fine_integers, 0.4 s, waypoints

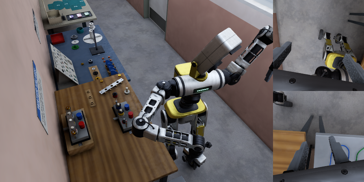R 421 -179 993, 0 0 -100, 91 41 0, 44. L 274 297 1380, 0 0 -100, 0 -100 0, 110. Base. Camera 889 -584 2097, -70 17 -70, 26 97 -3
42143,-17933,99319,-17056,-26346,22,4409,27443,29661,138004,31406,11,-9,11000,0,0,0

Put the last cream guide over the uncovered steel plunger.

42051,-18045,99380,-17054,-26352,7,4409,27424,29552,138021,31407,6,7,11000,-1207,191,-1943
